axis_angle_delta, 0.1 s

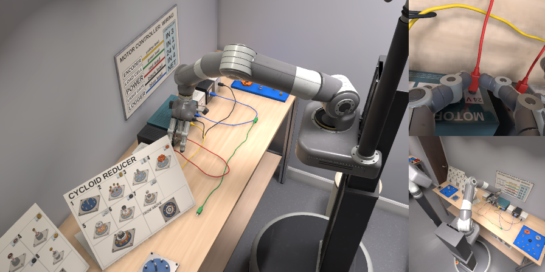R 650 -15 60, 6 19 -98, -5 98 18, 8, tips 0 -19 174, 30 95 177, 0 12 177, -30 98 176. Camera 126 1300 1346, 23 -70 -68, -96 -30 -1

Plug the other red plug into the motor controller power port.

position: 0.8 0.0 0.0; rotation: 0.01 -0.94 -0.33 0.4; gripper: 0.0; thumb: 0.0 1.5 -0.7; index: 0.0 0.1 0.0; middle: 0.0 -2.3 -1.1; ring: 0.0 0.0 0.0
